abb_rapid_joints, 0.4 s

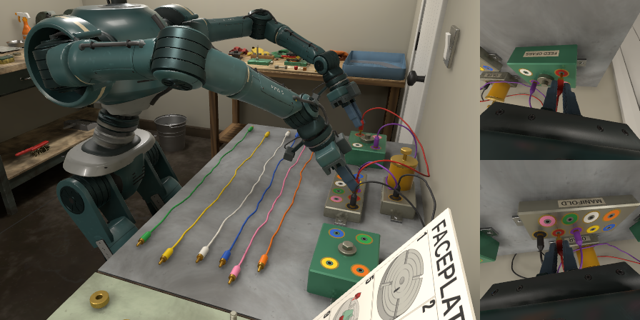R joints 100 13 -124 80 64 -41 75, 628 -31 68, 60 14 -79, -22 98 1, 12. L joints 97 58 -114 89 84 -35 16, 609 321 91, 58 -20 -79, 33 94 1, 12. Torso joints 406. Base. Camera 657 -809 484, -33 84 -44, 93 36 0
T_ROB_R: MoveAbsJ [99.7,12.6,-123.8,79.6,64.4,-41.4,75.0], vmax, fine, tool0;
T_ROB_R: g_MoveTo 12.0;
T_ROB_L: MoveAbsJ [97.1,58.3,-113.9,88.6,83.8,-35.2,15.9], vmax, fine, tool0;
T_ROB_L: g_MoveTo 12.0;
Set_torso [405.6];
Set_base [0.0,0.0,0.0];

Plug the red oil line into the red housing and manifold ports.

T_ROB_R: MoveAbsJ [96.1,11.0,-124.1,75.7,65.2,-40.4,73.2], vmax, fine, tool0;
T_ROB_R: g_MoveTo 0.0;
T_ROB_L: MoveAbsJ [93.8,56.4,-114.0,85.6,84.4,-33.9,14.8], vmax, fine, tool0;
T_ROB_L: g_MoveTo 0.0;
Set_base [0.2,0.0,0.0];
